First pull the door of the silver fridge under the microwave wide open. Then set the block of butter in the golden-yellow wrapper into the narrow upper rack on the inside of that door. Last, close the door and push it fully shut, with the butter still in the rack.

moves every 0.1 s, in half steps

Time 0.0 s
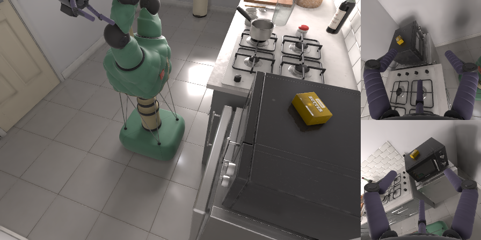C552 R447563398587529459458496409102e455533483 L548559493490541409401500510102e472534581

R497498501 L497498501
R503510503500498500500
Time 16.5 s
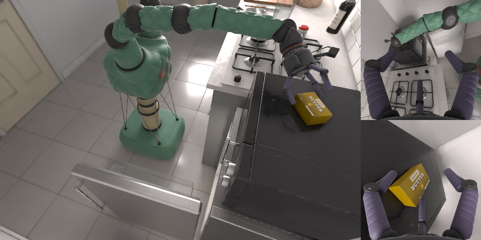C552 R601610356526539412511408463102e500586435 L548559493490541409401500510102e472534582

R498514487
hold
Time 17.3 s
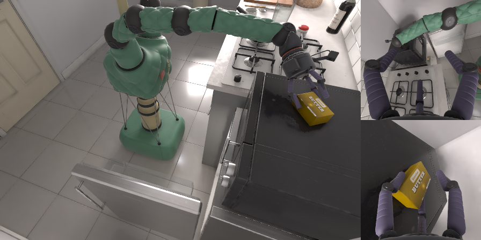C552 R601611355527539412511408463074e500587434 L548559493490541409401500510102e472534582

R497496501500500500460
R497496501500500500460
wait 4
R496496501
hold
hold
hold
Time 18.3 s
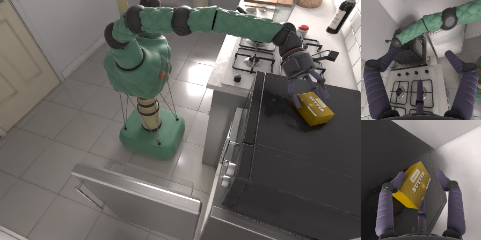C552 R601611355527539412511408463074e500587434 L548559493490541409401500510102e472534582

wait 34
R495494502
R496474507
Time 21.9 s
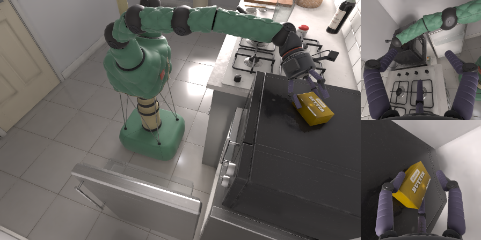C552 R601611355527539412511408463074e500587434 L548559493490541409401500510102e472534582

R494452513
R492432516
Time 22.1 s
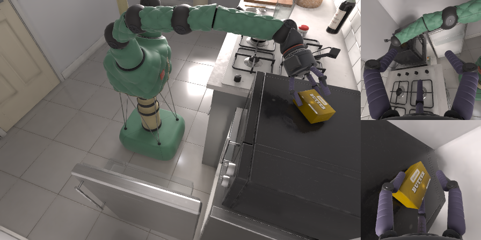C552 R601608356526539412512408462074e500586434 L548559493490541409401500510102e472534582

R492430518
R493448515
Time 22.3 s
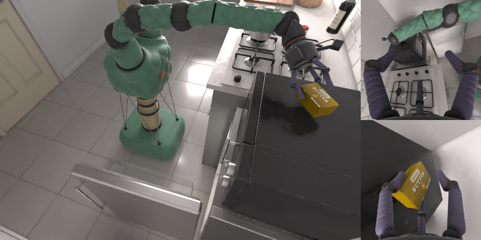C552 R600602358527539412512408462074e500583435 L548559493490541409401500510102e472534582

hold
R495486502
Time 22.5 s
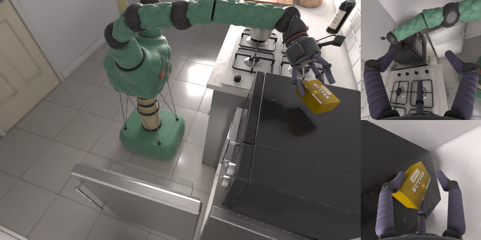C552 R600600358527539412512408462074e500582436 L548559493490541409401500510102e472534582

hold
hold
hold
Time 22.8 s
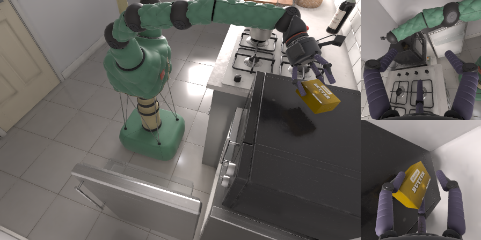C552 R600600358527539412512408462074e499582436 L548559493490541409401500510102e472534582

hold
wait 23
R472494501500500500500
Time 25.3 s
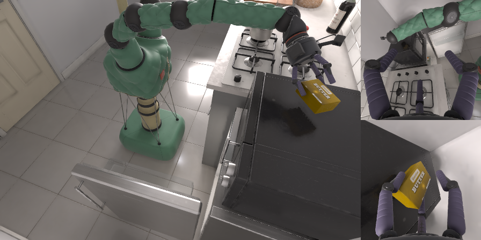C552 R600600358527539412512408462074e499582436 L548559493490541409401500510102e472534582

R446494498501500503500
R413492496504500506500
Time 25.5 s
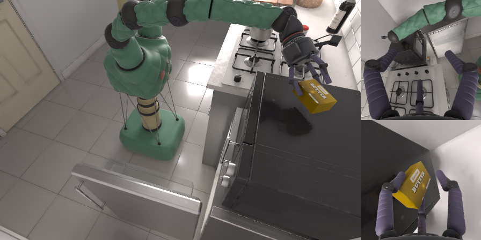C552 R596600358527539412512408463074e496578435 L548559493490541409401500511102e472534582

R389492496506500506500e407410477
R373492495508500507500
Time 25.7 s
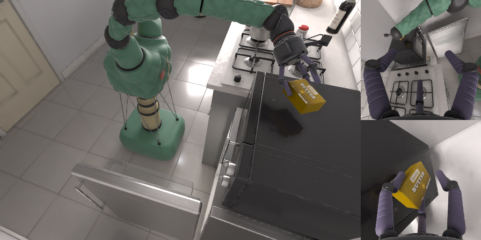C552 R587600357526541413514409461074e488571433 L548559493490541409401500511102e472534582

R356492495508500509500
R341492495509500510500
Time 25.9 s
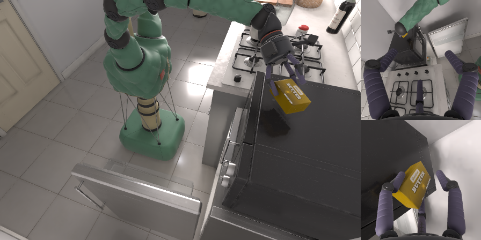C552 R576599357526543414516410460074e479563432 L548559493490541409401500511102e472534582

R329492494511500512500
R323492493511500512500
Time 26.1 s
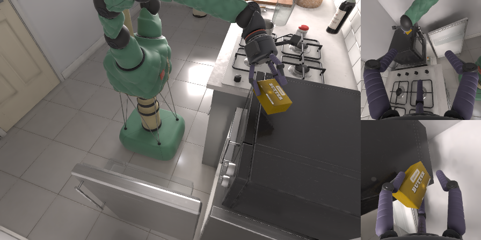C552 R563599356525546415519412457074e467556431 L548559493490541409401500511102e472534581

R322494494511500512500
R322500494511498512500
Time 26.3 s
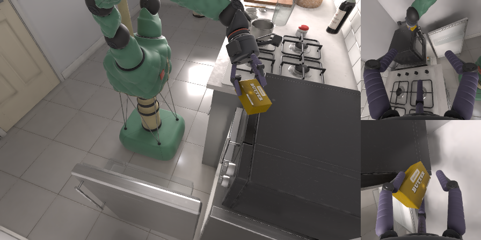C552 R552599356524549416521413456073e455550431 L548559493490541409401500511102e472534581

R322508494511496512500
R325518493511492512500
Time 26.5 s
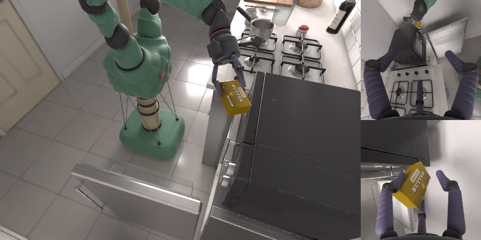C552 R535600355523552418525415453073e443546432 L548559493490541409401500511102e472534581

R327532494511488512500
R331544495513484513500
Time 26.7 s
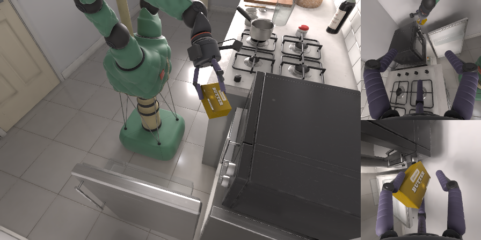C552 R521602354525555420529417452073e431543434 L548559493490541409401500511102e472534581

R334558496513482513500
R341570496511478512500
